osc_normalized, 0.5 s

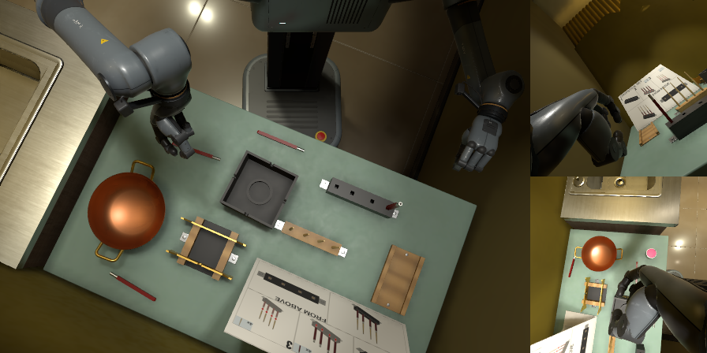R 423 -271 354, 74 33 -59, -39 -51 -77, 11, tips 17 27 108, 26 65 109, 6 44 75, -13 40 67. L 405 354 132, 69 -32 -65, -59 27 -76, 4, tips 17 -31 107, 25 -60 109, 6 -44 75, -13 -41 67. Base. Camera 594 -114 1159, -16 0 -99, 0 100 0

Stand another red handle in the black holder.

[-0.064, 0.018, -0.300, 0.006, 0.372, -0.428, 0.78, 0.000, 0.000, 0.000, 0.000, 0.000, 0.000, 0.000, 0.000, 0.000, 0.000, 0.000, 0.000, 0.000, 0.000, 0.000, 0.000, 0.000, 0.000, 0.91, 0.000, 0.000, 0.000, 0.000, 0.000, 0.000, 0.000, 0.000, 0.000, 0.000, 0.000, 0.000, 0.000, 0.000, 0.000]
